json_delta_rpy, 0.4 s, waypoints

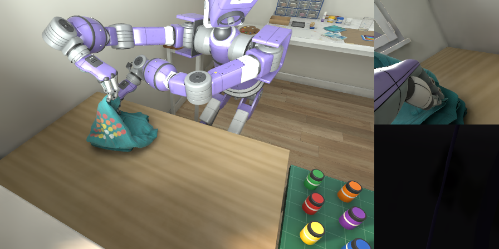R 587 -131 1010, -2 9 -100, -25 97 9, 0, tips 14 33 124, 21 48 125, 5 49 127, -13 48 122. L 521 -266 845, 29 -15 -94, -96 -2 -29, 0, tips 12 -45 124, 21 -49 125, 4 -54 125, -13 -47 121. Base. Camera 897 420 1404, -58 -45 -67, -61 79 -1

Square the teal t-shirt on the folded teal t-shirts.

{"right": {"position": {"x": 0.0, "y": -0.1, "z": 0.1}, "thumb": {"thumb_x": 5.2, "thumb_y": 35.4, "thumb_z": -16.7}, "index": {"index_x": -2.9, "index_y": -18.7, "index_z": -9.8}, "middle": {"middle_x": -0.3, "middle_y": -12.8, "middle_z": -6.9}, "ring": {"ring_x": 0.1, "ring_y": 0.1, "ring_z": -0.2}}, "left": {"position": {"x": -2.8, "y": -0.9, "z": 3.0}, "grip": 0.23, "thumb": {"thumb_x": 3.3, "thumb_y": 17.3, "thumb_z": 1.1}, "index": {"index_x": -0.2, "index_y": -18.3, "index_z": 0.6}, "middle": {"middle_x": -0.2, "middle_y": -10.7, "middle_z": 0.6}, "ring": {"ring_x": 0.7, "ring_y": -15.4, "ring_z": 0.0}}, "base": {"forward": 0.1, "left": 0.2, "turn_left": 0.0}}
